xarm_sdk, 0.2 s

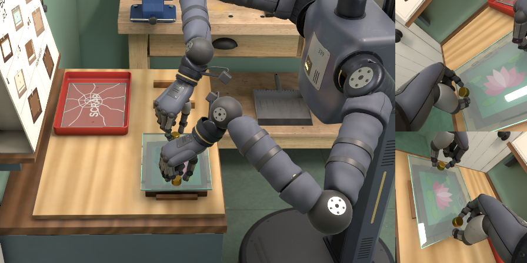R 505 54 67, 0 -1 -100, 79 62 -1, 15, tips 15 26 125, 15 68 126, 7 44 73, -10 40 65, -21 39 58. L 532 230 69, 0 0 -100, -99 11 -1, 14, tips 16 -26 124, 15 -68 126, 6 -43 72, -10 -41 64, -21 -39 58. Base. Camera 754 1415 1092, -18 -79 -59, -98 20 3
right.set_servo_cartesian([505.1, 53.8, 67.3, -179.5, 0.5, 128.2])
right.set_gripper_position(130)
right.move_thumb(14.9, 26.1, 124.6)
right.move_index(15.3, 68.1, 125.6)
right.move_middle(6.6, 43.5, 72.6)
right.move_ring(-9.6, 39.8, 64.8)
right.move_little(-21.3, 39.5, 58.4)
left.set_servo_cartesian([532.2, 230.0, 68.9, -179.7, -0.1, -96.3])
left.set_gripper_position(128)
left.move_thumb(15.6, -26.1, 124.2)
left.move_index(15.0, -68.1, 125.5)
left.move_middle(6.3, -43.0, 72.1)
left.move_ring(-10.1, -40.6, 63.7)
left.move_little(-21.3, -39.2, 58.1)
base.move(0.0, 0.0, 0.0)

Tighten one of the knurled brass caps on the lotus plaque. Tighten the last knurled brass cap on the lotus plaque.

right.set_servo_cartesian([506.2, 54.3, 68.1, -179.8, 0.0, 147.7])
right.set_gripper_position(97)
right.move_thumb(14.9, 27.1, 124.5)
right.move_index(15.3, 67.1, 125.6)
right.move_middle(6.6, 43.6, 74.3)
right.move_ring(-10.4, 39.9, 66.5)
right.move_little(-21.2, 38.8, 59.7)
left.set_servo_cartesian([532.4, 230.1, 68.7, -179.7, -0.1, -76.3])
left.set_gripper_position(79)
left.move_thumb(15.2, -29.9, 124.2)
left.move_index(15.0, -63.7, 125.4)
left.move_middle(6.3, -43.6, 74.4)
left.move_ring(-10.2, -40.3, 66.3)
left.move_little(-20.8, -39.4, 60.0)
base.move(-0.1, 0.0, 0.0)
